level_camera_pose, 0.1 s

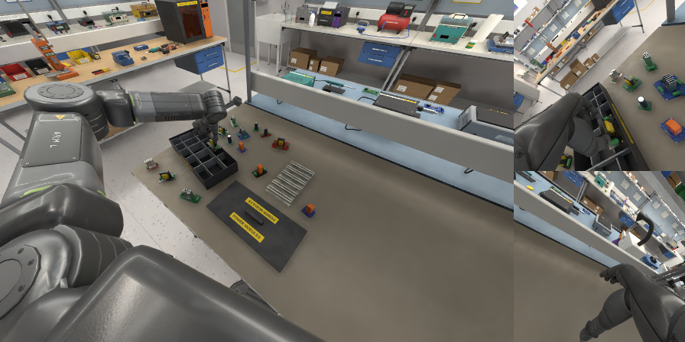R 535 246 107, 0 100 0, 79 0 62, 96, tips 15 -12 123, 21 106 124, 4 106 125, -13 107 122, -28 104 102. L -192 459 572, -2 100 2, 65 3 -76, 18, tips 15 -24 124, 16 -70 125, 6 -45 63, -10 -43 56, -22 -42 51. Base. Head 23 49. Camera 1421, -1 76 64, 100 1 0
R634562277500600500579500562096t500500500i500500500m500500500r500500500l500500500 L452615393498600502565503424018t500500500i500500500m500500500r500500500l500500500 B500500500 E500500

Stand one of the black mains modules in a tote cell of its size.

L452617392499600502566502424003t501487497i502513497
